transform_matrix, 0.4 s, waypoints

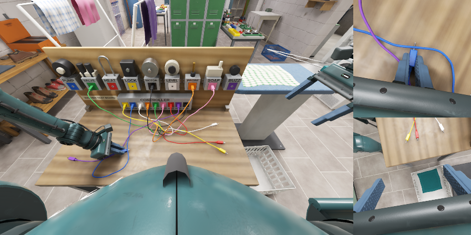R 380 -403 280, -3 43 -90, 100 1 -2, 110. L 358 263 17, 12 -49 -86, -97 -25 0, 12. Base. Head 0 49. Camera 107 0 542, 66 0 -75, 0 -100 0
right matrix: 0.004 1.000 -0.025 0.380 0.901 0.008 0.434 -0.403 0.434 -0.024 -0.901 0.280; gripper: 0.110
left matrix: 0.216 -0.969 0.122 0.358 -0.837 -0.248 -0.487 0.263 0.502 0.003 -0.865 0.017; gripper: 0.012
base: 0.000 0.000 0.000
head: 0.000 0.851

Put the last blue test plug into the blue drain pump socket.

right matrix: 0.003 1.000 -0.025 0.380 0.901 0.008 0.434 -0.403 0.434 -0.024 -0.901 0.280
left matrix: 0.218 -0.968 0.121 0.354 -0.838 -0.249 -0.486 0.277 0.500 0.004 -0.866 0.023; gripper: 0.000
